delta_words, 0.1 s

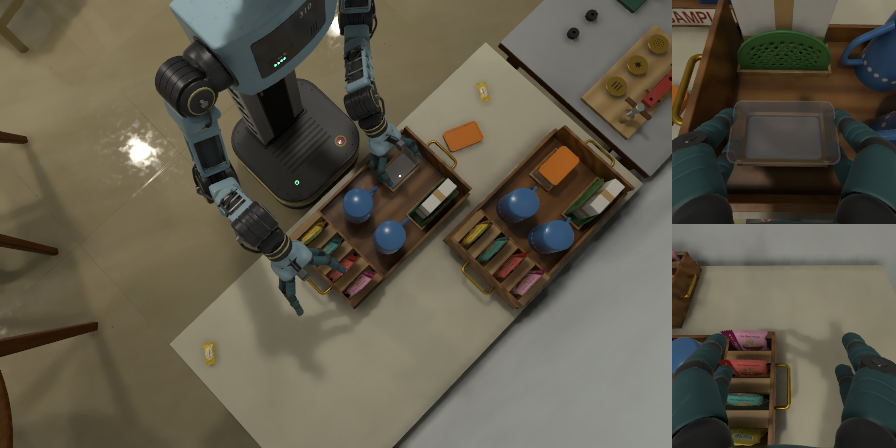R -54 1018 19, 50 71 -50, -71 0 -70, 112, tips 18 -64 132, 19 65 131, -19 64 131, -19 -64 131. L 154 1185 336, 47 74 -47, -71 0 -70, 89, tips 19 52 132, 19 -53 133, -19 -53 132, -19 53 133. Base. Camera 2021, -1 99 15, 100 1 0

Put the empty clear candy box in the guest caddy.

R right 0 tipaway 0t500500500i500500500m500500500r500501500 L down 7 close 15t500495501i500509501m500510501r500489502
